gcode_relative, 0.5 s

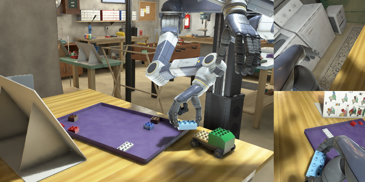R 375 231 1064, 16 29 -94, 89 -46 1, 58, tips 15 11 124, 24 84 125, 7 84 125, -10 42 56, -22 42 51. L 406 402 1299, 15 -7 -99, -39 -92 1, 96, tips 15 12 123, 21 -106 124, 4 -106 125, -13 -107 122, -28 -104 102. Base. Camera 1008 854 1426, -54 -80 -27, -83 56 1

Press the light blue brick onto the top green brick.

T1 G91 G1 X-41.5 Y42.0 Z20.4 A0.1 B-0.2 C19.7 S43.7
